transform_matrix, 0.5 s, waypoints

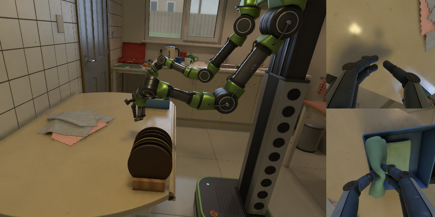R 656 -420 909, 5 0 -100, -100 0 -5, 0, tips 0 -11 146, 12 6 148, -12 6 147. L 666 149 902, 15 -19 -97, 63 -74 24, 10, tips 0 14 146, 12 -13 147, -12 -13 147. Base. Camera 490 1120 1342, 4 -93 -36, -100 -6 6
right matrix: 0.002 -0.999 0.054 0.656 -1.000 -0.002 0.001 -0.420 -0.001 -0.054 -0.999 0.909; gripper: 0.000; thumb: 0.000 -0.011 0.146; index: 0.012 0.006 0.148; middle: -0.012 0.006 0.147
left matrix: 0.766 0.625 0.152 0.666 0.643 -0.743 -0.186 0.149 -0.004 0.240 -0.971 0.902; gripper: 0.010; thumb: 0.000 0.014 0.146; index: 0.012 -0.013 0.147; middle: -0.012 -0.013 0.147
base: 0.000 0.000 0.000

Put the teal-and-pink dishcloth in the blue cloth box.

right matrix: 0.002 -0.996 0.089 0.655 -1.000 -0.002 0.001 -0.428 -0.001 -0.089 -0.996 0.891; thumb: 0.000 0.014 0.132; index: 0.012 -0.016 0.136; middle: -0.012 -0.013 0.137
left matrix: 0.766 0.625 0.152 0.666 0.643 -0.742 -0.187 0.149 -0.004 0.241 -0.971 0.902; thumb: 0.000 0.015 0.145; index: 0.012 -0.014 0.147
